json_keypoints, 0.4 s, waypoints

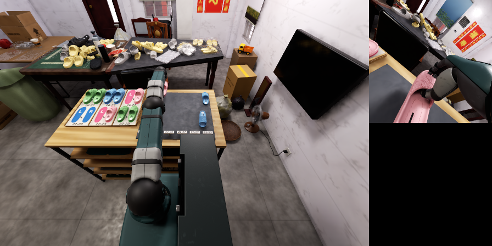R 114 -840 125, 2 -18 -98, 3 -98 18, 38, tips 14 19 123, 21 72 126, 4 73 125. Base. Head -90 50. Camera -62 95 746, 0 -64 -77, -100 0 0
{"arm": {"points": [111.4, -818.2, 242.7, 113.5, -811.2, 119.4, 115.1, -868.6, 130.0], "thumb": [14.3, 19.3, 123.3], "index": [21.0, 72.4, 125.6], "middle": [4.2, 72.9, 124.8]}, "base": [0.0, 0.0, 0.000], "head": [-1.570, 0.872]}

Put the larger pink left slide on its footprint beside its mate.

{"arm": {"points": [112.6, -818.1, 242.8, 114.7, -818.3, 120.8, 115.8, -861.3, 128.7], "thumb": [14.5, 27.0, 122.5], "index": [20.7, 64.0, 124.1], "middle": [4.2, 68.5, 123.6]}, "base": [123.5, -0.3, -0.004]}
